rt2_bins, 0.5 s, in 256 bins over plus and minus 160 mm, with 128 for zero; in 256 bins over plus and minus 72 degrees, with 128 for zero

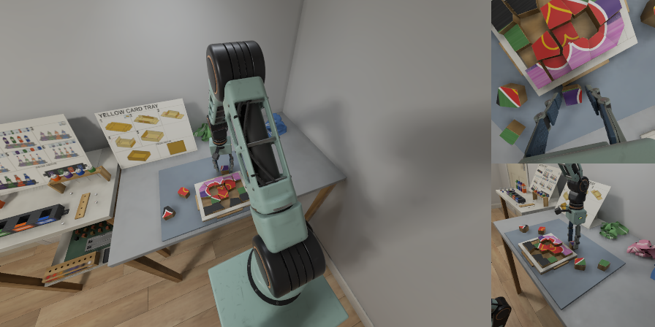R 538 -18 51, 0 0 -100, 29 96 0, 59. Base. Camera -9 103 705, 60 -27 -75, -41 -91 0

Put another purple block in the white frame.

0 128 128 128 129 128 128 219 128 128 128
